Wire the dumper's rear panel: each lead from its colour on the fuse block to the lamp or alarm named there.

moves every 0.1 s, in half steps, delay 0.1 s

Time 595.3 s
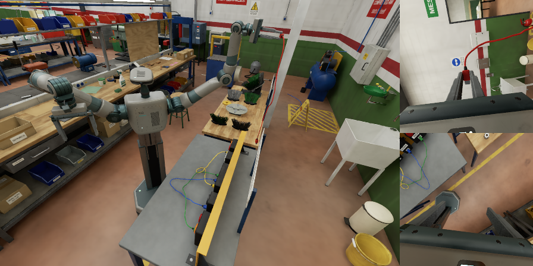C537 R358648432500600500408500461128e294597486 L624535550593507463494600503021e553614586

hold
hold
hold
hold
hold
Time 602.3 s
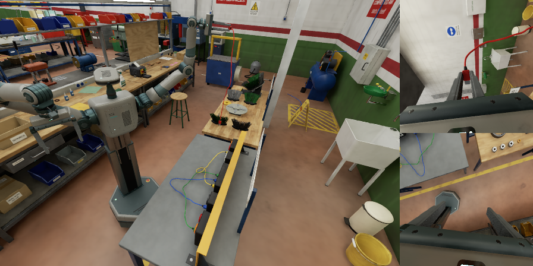C537 R349648413500600500427500431128e270597442 L557535617600507498493600500021e477614626

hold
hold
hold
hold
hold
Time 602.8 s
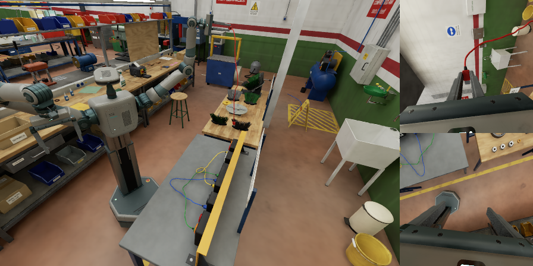C537 R349648413500600500427500431128e270597442 L557535617600507498493600500021e477614626

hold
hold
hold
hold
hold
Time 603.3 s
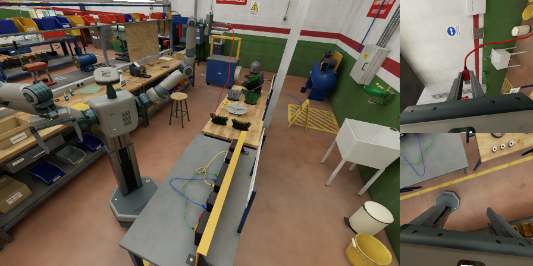C537 R349648413500600500427500431128e270597442 L557535617600507498493600500021e477614626

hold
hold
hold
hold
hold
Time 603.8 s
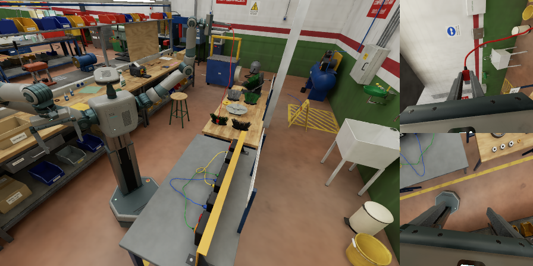C537 R349648413500600500427500431128e270597442 L557535617600507498493600500021e477614626

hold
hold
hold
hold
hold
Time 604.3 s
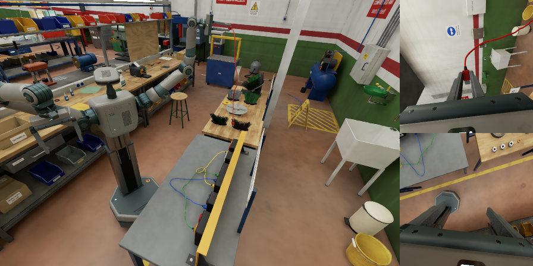C537 R349648413500600500427500431128e270597442 L557535617600507498493600500021e477614626

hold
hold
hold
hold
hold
